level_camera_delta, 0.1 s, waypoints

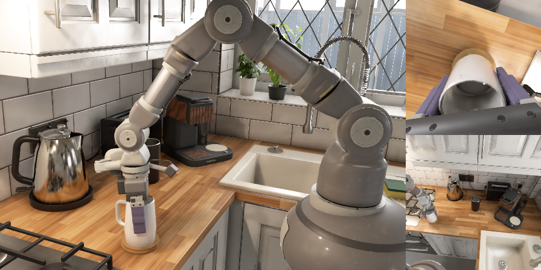R -134 494 902, 8 100 1, 9 0 -100, 77. Camera 564, 1 28 96, 100 -4 0

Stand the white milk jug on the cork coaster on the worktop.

R500500500500500501517
